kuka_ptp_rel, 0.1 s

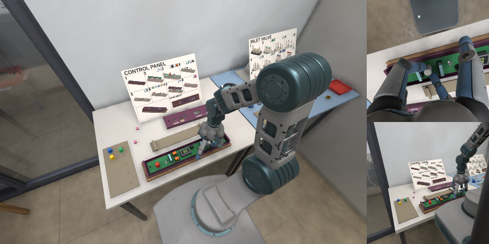R joints 84 -89 11 139 0 30 -26, 335 -141 61, 0 0 -100, 86 52 0, 19, tips 0 -19 157, 101 0 155, 0 19 157, -98 0 155. Torso joints 590. Base. Head -23 52. Camera 9 134 755, 56 -24 -79, -39 -92 0

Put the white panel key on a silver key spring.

PTP_REL {A1 -0.32, A2 -0.36, A3 -1.06, A4 -0.06, A5 0.01, A6 1.10, A7 0.67}
GRIP(21.2)
SET_thumb({thumb_x 0.0, thumb_y -1.4, thumb_z 0.0})
SET_index({index_x 4.9, index_y 0.0, index_z -3.0})
SET_ring({ring_x -5.6, ring_y 0.0, ring_z -2.8})
